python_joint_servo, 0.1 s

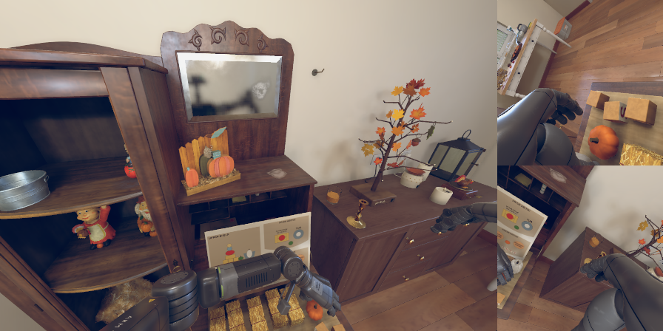R joints 62 104 -33 125 101 -75 20, 314 -398 486, 0 0 -100, 99 14 0, 96, tips 15 -12 123, 21 106 124, 4 106 125, -13 107 122, -28 104 102. L joints 52 -3 -79 66 75 -51 -60, 389 -202 102, 21 -12 -97, 39 92 -3, 70, tips 15 -4 124, 21 -89 126, 4 -90 125, -12 -90 122, -27 -91 109. Torso joints 378. Base. Camera 83 2 768, 89 6 -45, 7 -100 0
right.servo_j([1.089, 1.822, -0.582, 2.190, 1.764, -1.304, 0.353])
right.gripper.move(0.096)
right.move_thumb(0.015, -0.012, 0.123)
right.move_index(0.021, 0.106, 0.124)
right.move_middle(0.004, 0.106, 0.125)
right.move_ring(-0.013, 0.107, 0.122)
right.move_little(-0.028, 0.104, 0.102)
left.servo_j([0.914, -0.059, -1.378, 1.146, 1.302, -0.887, -1.046])
left.gripper.move(0.070)
left.move_thumb(0.015, -0.004, 0.124)
left.move_index(0.021, -0.089, 0.126)
left.move_middle(0.004, -0.090, 0.125)
left.move_ring(-0.012, -0.090, 0.122)
left.move_little(-0.027, -0.091, 0.109)
torso.move(0.378)
base.move(0.000, 0.000, 0.000)

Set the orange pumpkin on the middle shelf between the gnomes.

right.servo_j([1.089, 1.823, -0.583, 2.191, 1.763, -1.303, 0.354])
left.servo_j([0.934, -0.077, -1.423, 1.103, 1.342, -0.867, -1.111])
left.move_index(0.021, -0.090, 0.126)
left.move_little(-0.028, -0.092, 0.109)
